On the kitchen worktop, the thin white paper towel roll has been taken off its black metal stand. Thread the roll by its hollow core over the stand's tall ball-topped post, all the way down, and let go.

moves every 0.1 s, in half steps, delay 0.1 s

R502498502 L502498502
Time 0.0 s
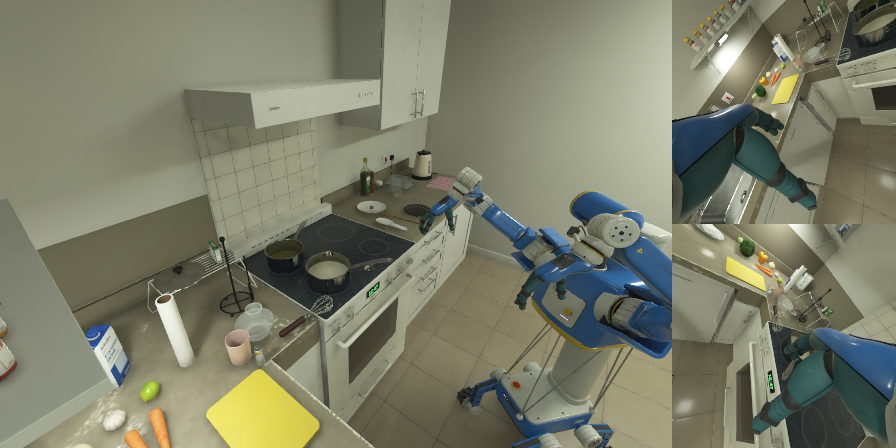C528 R598647511500600500401500483096t515488623i521606624m504606625e662647571 L627635396500600500599500517096t515512623i521394624m504394625e710638372

R502494500 L502494502
R502488500e498492498 L502488502e498492500
R504478500e498482498 L504478500e498482500
R504468502e500470500 L504468500e500470500
R504460502e500462500 L504458500e498462500
R502450502e498454498 L502450502e498454502
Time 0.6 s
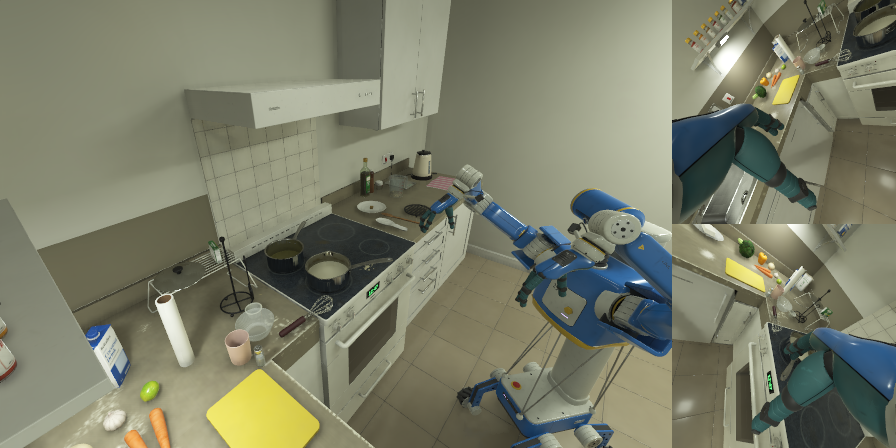C528 R598643511500600500401500483096t515488623i521606624m504606625e662642571 L627631396500600500599500517096t515512623i521394624m504394625e710633372

R502442502e498450494 L502442502e494448504
R502440500e498450492 L502440502e494448506
R502442500e500450494 L502442502e494450504
R502448500e500452498 L502448502e498452502
R502450502e500452500 L504450502e498452500
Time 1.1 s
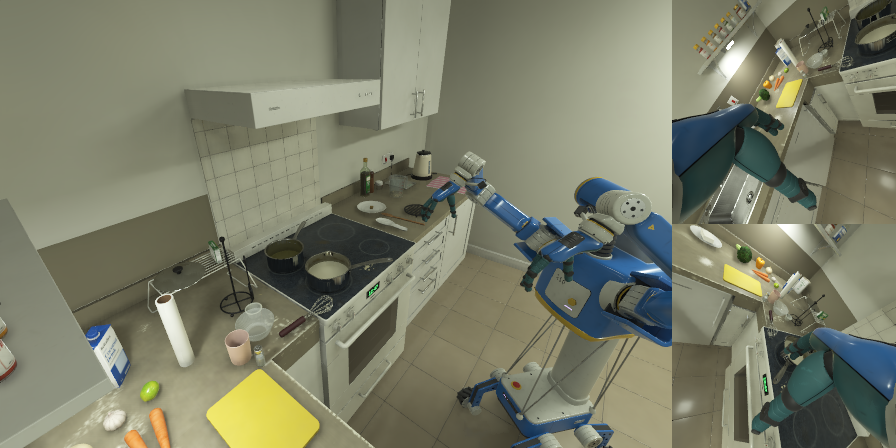C528 R597630511500600500401500483096t515488623i521606624m504606625e662629570 L627618396500600500599500516096t515512623i521394624m504394625e710621373

R504450502e498454500 L504450502e498452500
R504448502e498452498 L502448500e498452500
R502448502e498452498 L502448500e498452502
R502450500e500452498 L502450500e498452500
R502448500e498452498 L504448502e498452502
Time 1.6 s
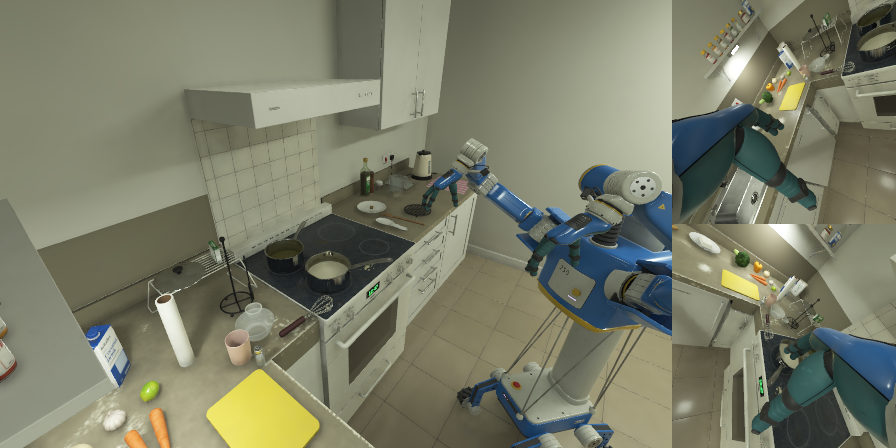C528 R598620511500600500401500483096t515488623i521606624m504606625e662620570 L627608396500600500599500517096t515512623i521394624m504394625e710612373

R504450500e498454500 L504450502e498454500
R502448502e498452498 L504448502e498452502
R502452502e498454500 L502450502e498452500
R502450502e498452500 L502448502e498450500
R504448502e498450500 L502448502e498450500
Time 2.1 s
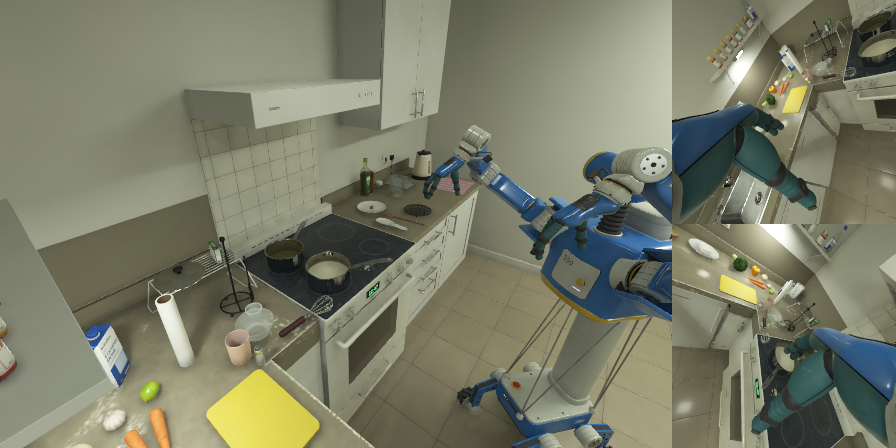C528 R597608511500600500401500483096t515488623i521606624m504606625e662606570 L628595396500600500599500516096t515512623i521394624m504394625e710598373

R504448502e500450498 L502448500e498452500
R504448502e500452498 L504448500e498452502
R502450500e498454498 L504450500e498454502
R502450500e498454496 L504450502e496454502
R502452500e498454498 L502452502e496454500
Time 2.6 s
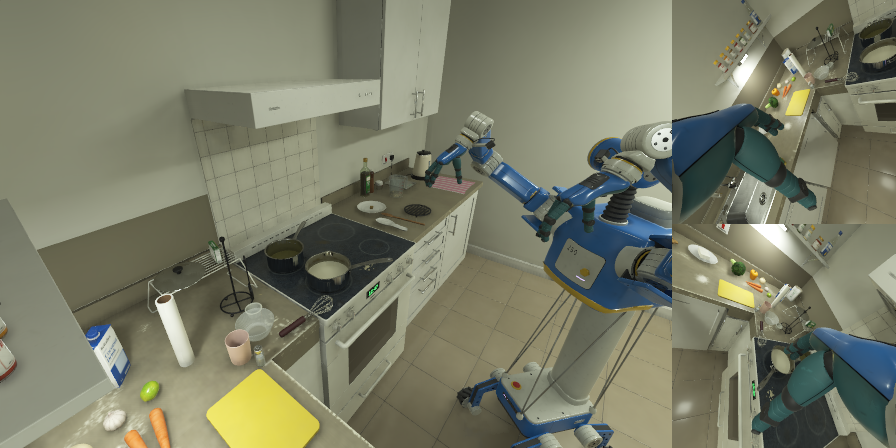C528 R598597511500600500401500483096t515488623i521606624m504606625e662597570 L628585396500600500599500516096t515512623i521394624m504394625e710589373

R502450502e498454498 L502450502e496452502
R502450502e498454498 L502450502e498452500
R504450502e498454498 L504450502e498452500
R504452502e498454500 L504452502e498454500
R504456502e500456502 L504458500e500456498
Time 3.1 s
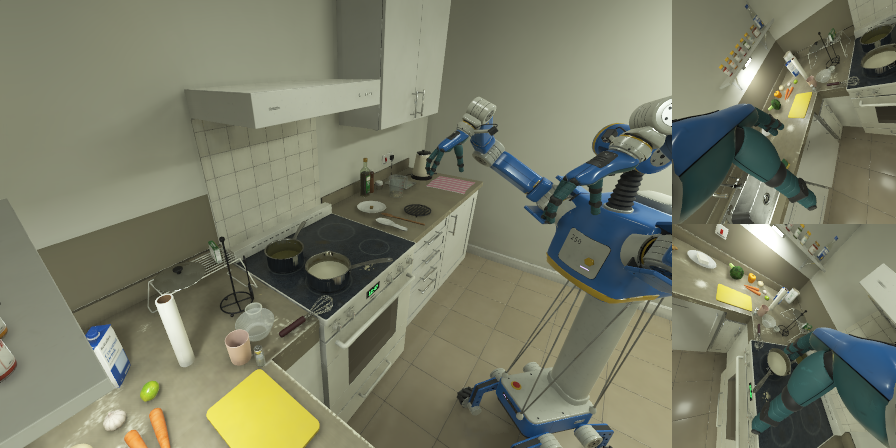C528 R597585511500600500401500483096t515488623i521606624m504606625e662584570 L627572396500600500599500516096t515512623i521394624m504394625e710575373

R502466500e498462504 L502466500e502462496
R502478500e498474502 L502476500e500474496
R502488500
hold
L502496502
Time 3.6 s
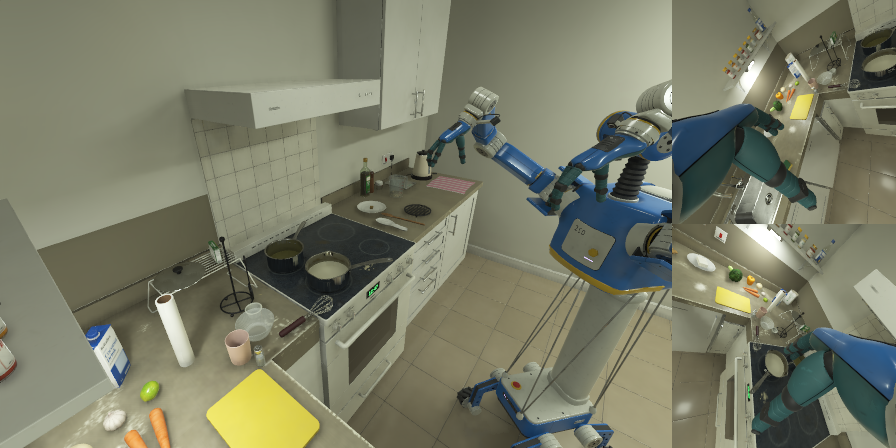C528 R598579511500600500401500484096t515488623i521606624m504606625e662578571 L627567396500600500599500517096t515512623i521394624m504394625e710570372

hold
R504494502
hold
B501500500
B505499502
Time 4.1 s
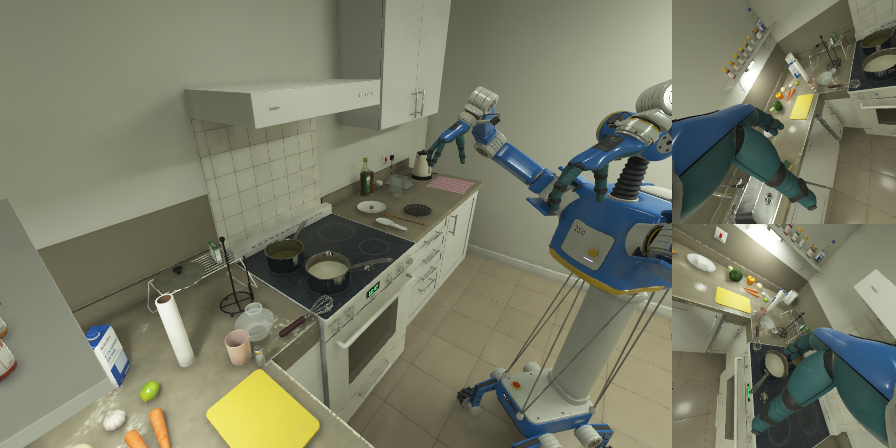C528 R598579511500600500401500483096t515488623i521606624m504606625e662578571 L627567396500600500599500517096t515512623i521394624m504394625e710570372

B512498505
B520497508
B527497512
B534496515
B541495517
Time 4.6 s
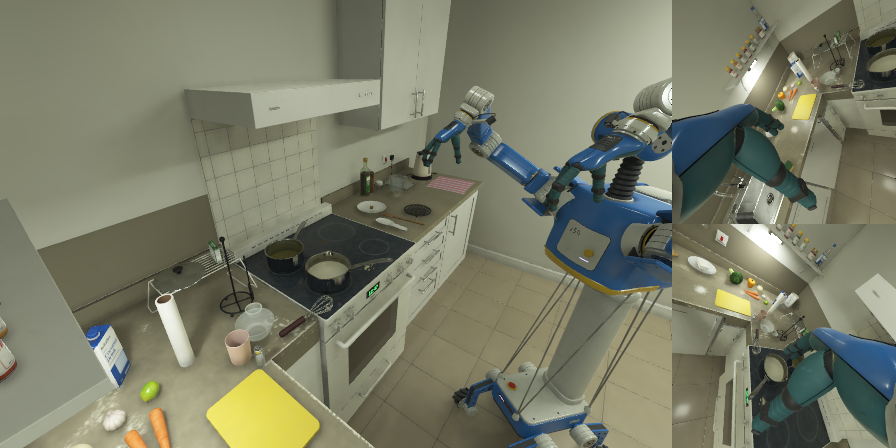C528 R589579507500600500402500481096t515488623i521606624m504606625e648578567 L622566393500600500598500519096t515512623i521394624m504394625e703570370

B547494519
B553494522
B558493525
B562492526
B566492528
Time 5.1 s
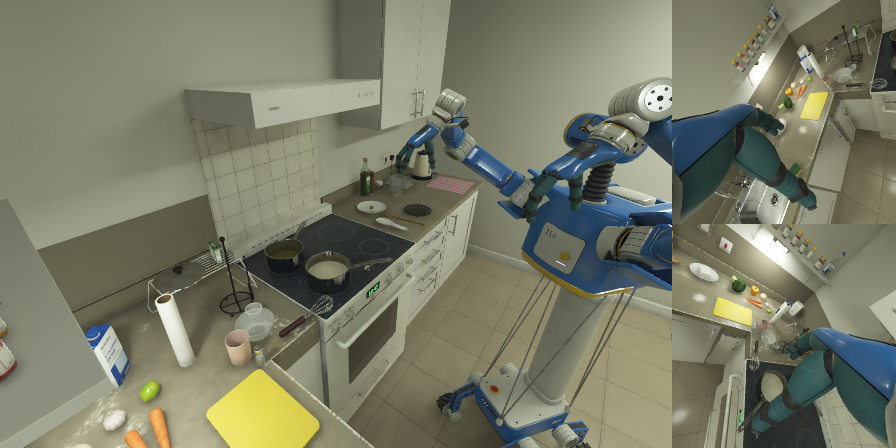C528 R564579494500600500403500474096t515488623i521606624m504606625e622578559 L605566383500600500597500526096t515512623i521394624m504394625e689570366

B571492530
B574492531
B576491532
B576491532
B577491532
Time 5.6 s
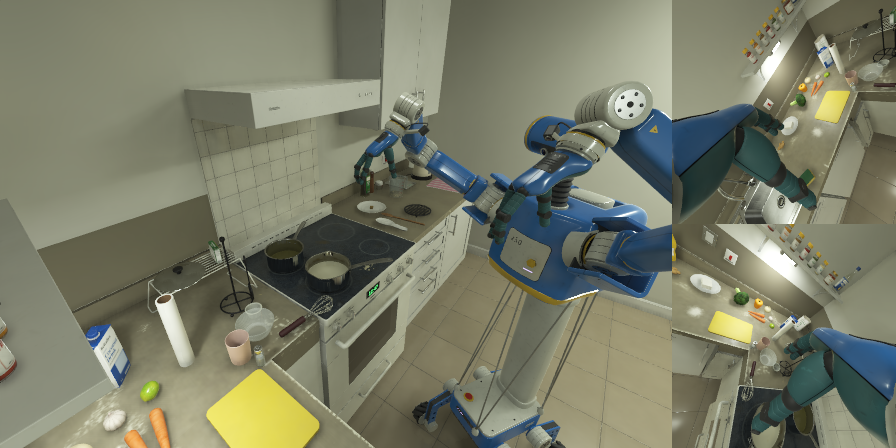C528 R523579469500600500407500463096t515488623i521606624m504606625e569578538 L577567363500600500593500537096t515512623i521394624m504394625e661570355

B577492532
B575492532
B574492531
B570492530
B568492529
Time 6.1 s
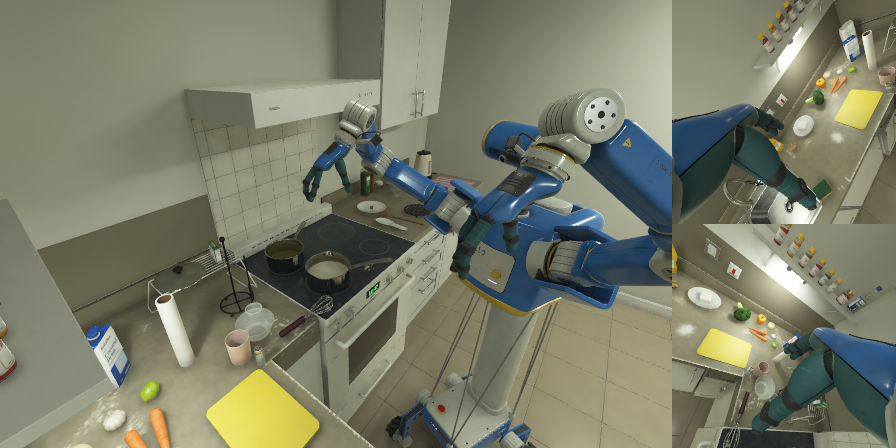C528 R488579440500600500412500453096t515488623i521606624m504606625e526578515 L553567341500600500588500547096t515512623i521394624m504394625e638570343

B563492527
B559493524
B553494522
B548494520
B541495518
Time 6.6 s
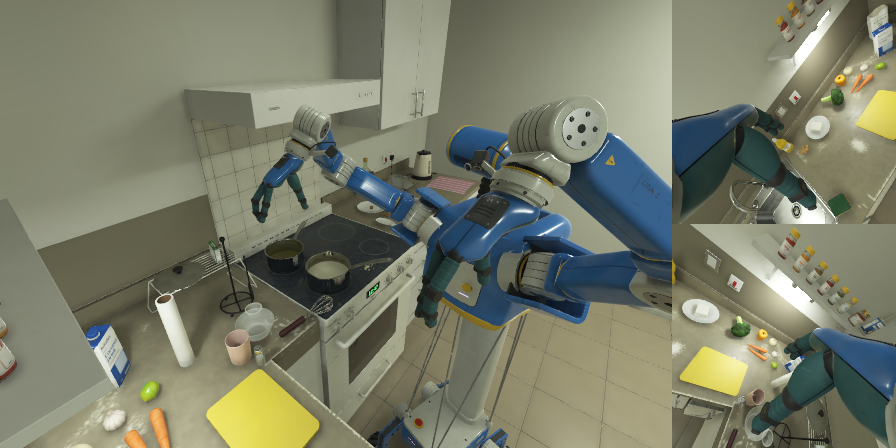C528 R464579417500600500416501446096t515488623i521606624m504606625e500578497 L537567323500600500584500554096t515512623i521394624m504394625e624570333

B535496515
B528496512
B520497508
B513498505
hold
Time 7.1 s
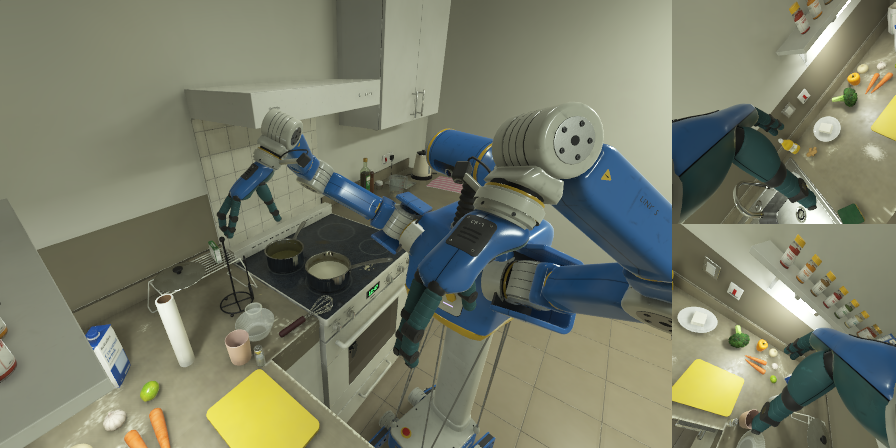C528 R451579401500600501419501442096t515488623i521606624m504606625e483578484 L529567311500600500581499558096t515512623i521394624m504394625e615570327

hold
hold
hold
hold
hold
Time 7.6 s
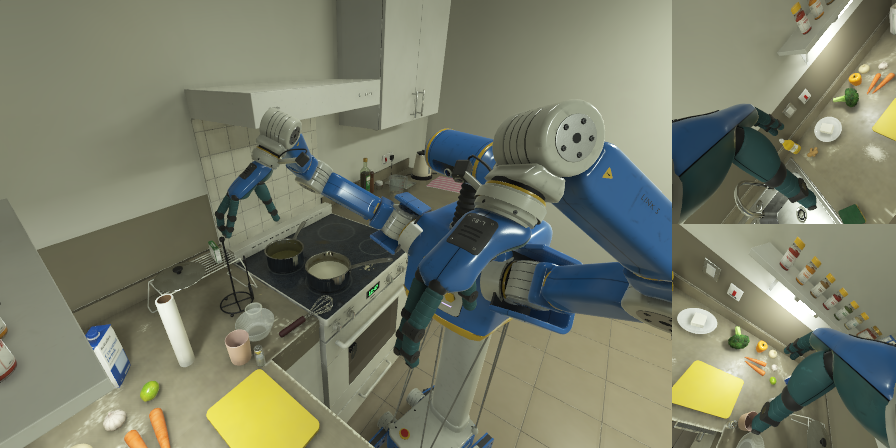C528 R451578401500600500419500441096t515488623i521606624m504606625e482578483 L529566312500600500581500559096t515512623i521394624m504394625e614570326

hold
hold
hold
hold
E491501
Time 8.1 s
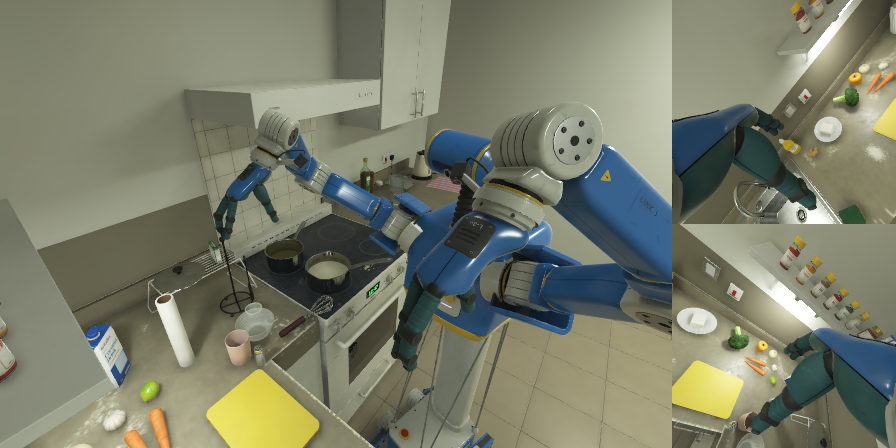C528 R451579401500600500419500441096t515488623i521606624m504606625e482578483 L528567311500600500581500559096t515512623i521394624m504394625e614570326

E468505
E435511
E406516
R501498503 E392518
E401516
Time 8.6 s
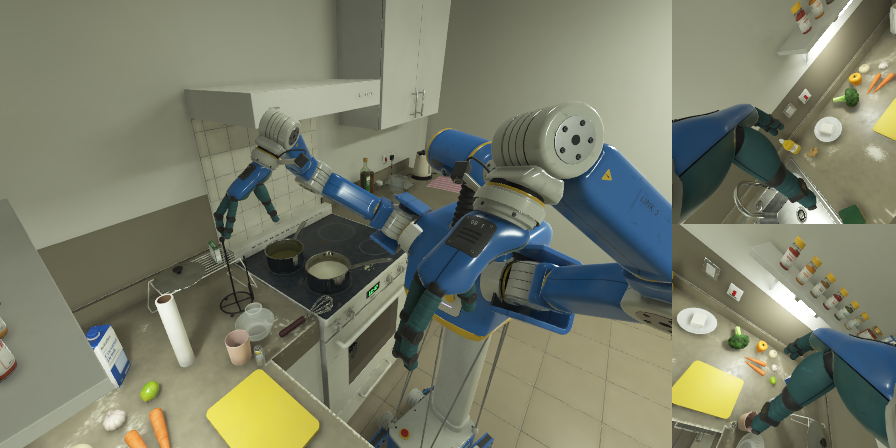C528 R451579401500600500419500441096t515488623i521606624m504606625e482578483 L528567311500600500581500559096t515512623i521394624m504394625e614570326

E429511
hold
hold
hold
hold
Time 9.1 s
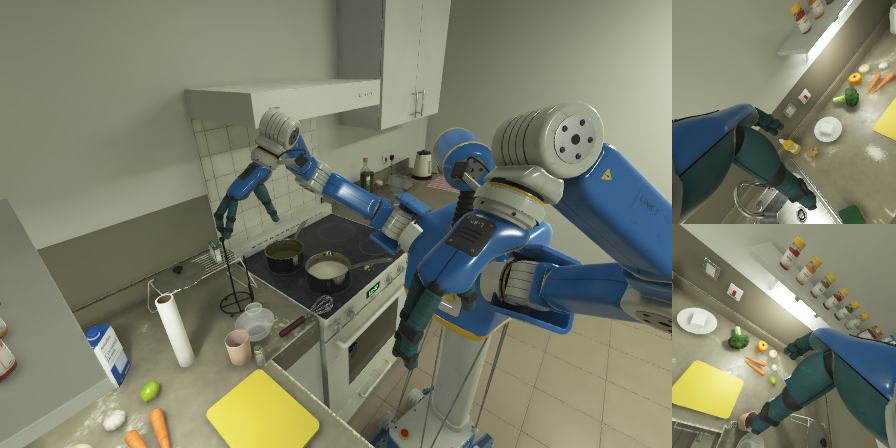C528 R451579401500600500419500441096t515488623i521606624m504606625e482578483 L529567311500600500581500559096t515512623i521394624m504394625e614570326

hold
hold
R494508511498502500500t500502501i500498501m500498500
R481520519496504501500t500511501i500488501m500488500
R463536534488514500500t500506501i500493501m500499500
R452548544480522499500t500511502i500493501m500495500
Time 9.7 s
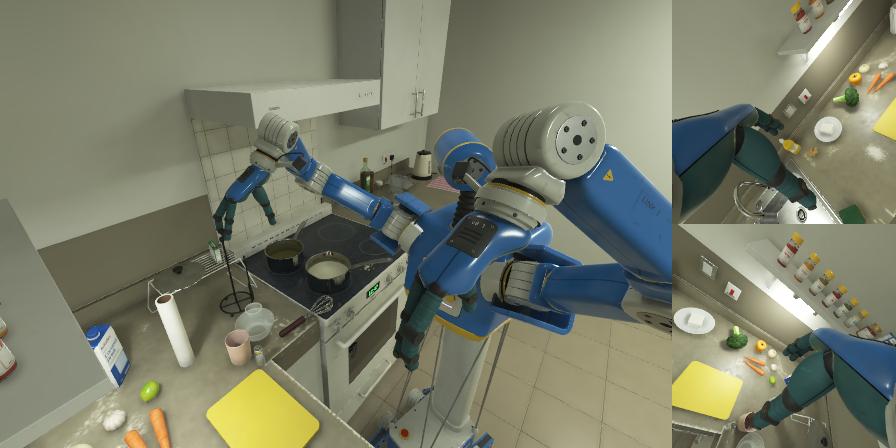C528 R447583403500600497417498444087t515496624i521596626m504599625e481581487 L529567311500600500581500559096t515512623i521394624m504394625e614570326

R446556551474528500500t500504500i500498500m500495500
R442558554472530501500m500496500
R442558554470532501500t500499500i500500499
R444560552470532501500t500514501i500491501m500495500
R446560551470532501500t500500499i500500499m500498500
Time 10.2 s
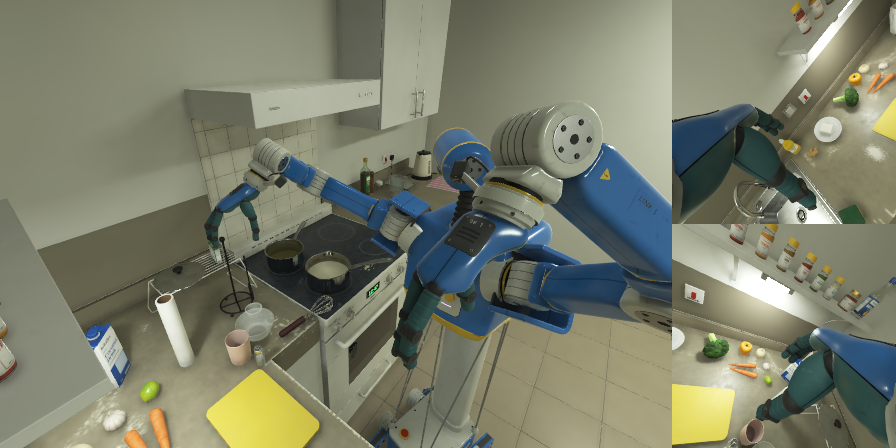C528 R435595413497597477407489465081t515500625i521594626m504597626e480589502 L528567311500600500581500559096t515512623i521394624m504394625e614570326

R445560549472532501500t500508500i500495501m500497500
R445560549472532501500t500493499i500505499m500501500
R445560547472532501500i500503500
R445562549472532501500
R447560549472532503500
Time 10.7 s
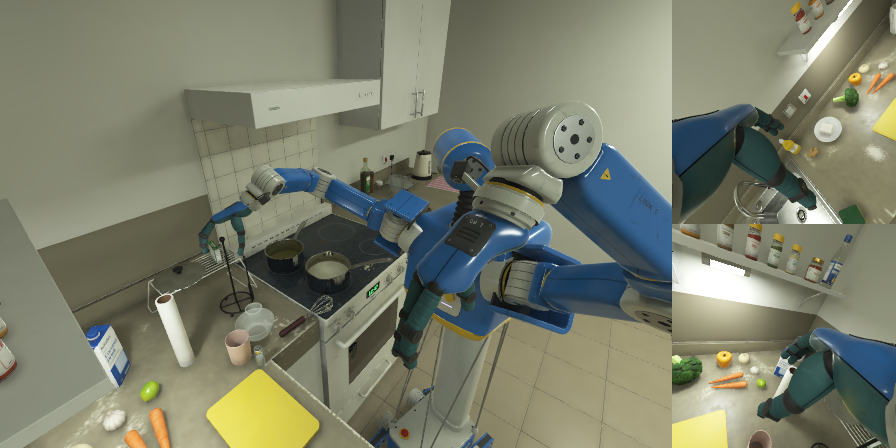C528 R419611425487588455401484497078t515501625i521594626m504594625e486598520 L528567311500600500581500559096t515512623i521394624m504394625e614570326

R447560549472532503500
R447562549470532501500t500499500
R447560547470532501500
R447560547472532501500
R447560547472532501500
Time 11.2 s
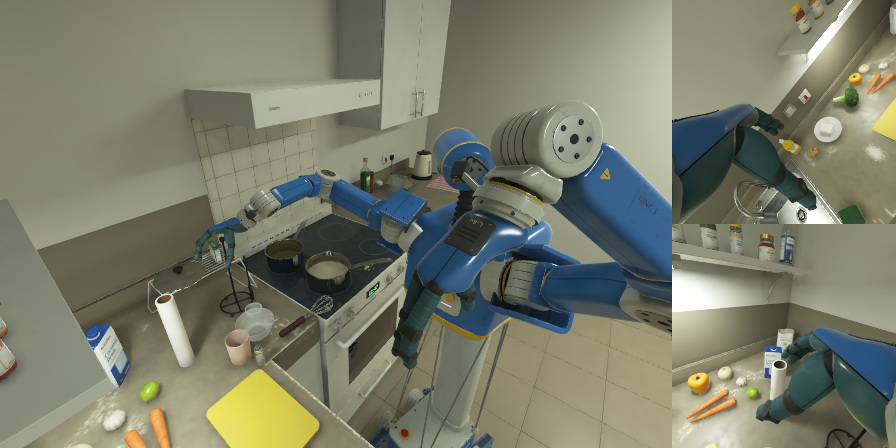C528 R405626435472576441405486526080t515499625i521594626m504594625e489602527 L528567311500600500581500559096t515512623i521394624m504394625e614570326

R445562547472534501500
R447562545470534503500
R446564543470532503500e489520494
R443568538472530501500
R438574532474530500500
